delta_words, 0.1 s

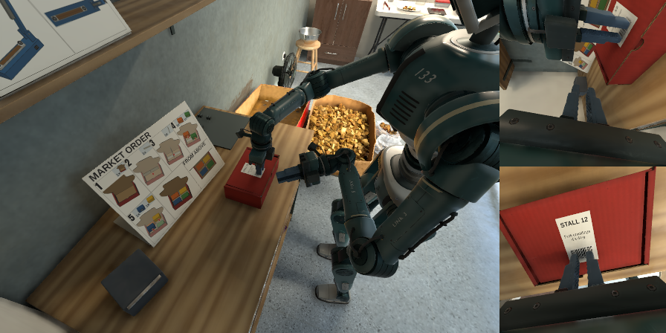R 34 664 592, 0 100 1, 36 -1 93, 14. L 96 601 502, -96 24 -14, 25 96 -10, 13. Base. Camera 752, 0 74 67, 100 1 0

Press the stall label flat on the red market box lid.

R right 4 down 8 near 1 tipaway 0 L right 0 tipaway 0 B500500500
